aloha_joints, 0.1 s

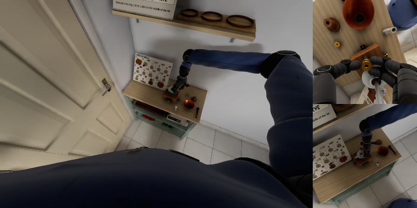R joints 79 29 -102 90 -72 -10 19, 776 -120 136, 0 1 -100, -66 75 1, 19, tips 0 -20 158, 15 22 160, -15 19 159. Torso joints 930. Base. Camera 127 3 930, 51 7 -86, 13 -99 0
[1.372, 0.503, -1.772, 1.563, -1.260, -0.171, 0.331, 0.12, 0.000, -0.020, 0.158, 0.015, 0.022, 0.160, -0.015, 0.019, 0.159, 0.930, 0.000, 0.000, 0.000]

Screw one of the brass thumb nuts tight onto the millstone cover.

[1.404, 0.489, -1.824, 1.561, -1.234, -0.142, -0.081, 0.13, 0.000, -0.021, 0.157, 0.015, 0.022, 0.159, -0.015, 0.019, 0.158, 0.930, 0.000, 0.000, 0.000]
